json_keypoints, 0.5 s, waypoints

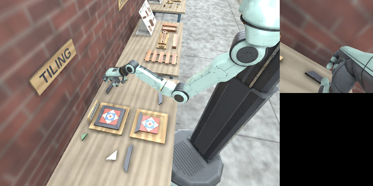R 474 -577 67, 13 -19 -97, 61 -76 23, 17, tips 22 31 129, 23 82 131, 8 52 89, -13 48 80. Base. Camera 712 267 894, -34 -59 -74, -87 50 0
{"arm": {"points": [458.6, -554.4, 183.5, 463.0, -562.9, 62.4, 485.8, -591.0, 71.0], "thumb": [22.0, 30.8, 128.7], "index": [22.7, 81.8, 130.9], "middle": [8.2, 52.4, 89.3], "ring": [-13.4, 48.4, 79.6]}, "base": [0.0, 0.0, 0.000]}

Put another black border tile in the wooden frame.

{"arm": {"points": [472.7, -609.2, 137.0, 460.7, -594.4, 17.0, 483.6, -623.9, 16.9], "thumb": [22.0, 31.0, 128.7], "index": [22.2, 81.7, 130.8], "middle": [8.2, 52.3, 89.3], "ring": [-13.2, 48.3, 78.9]}}
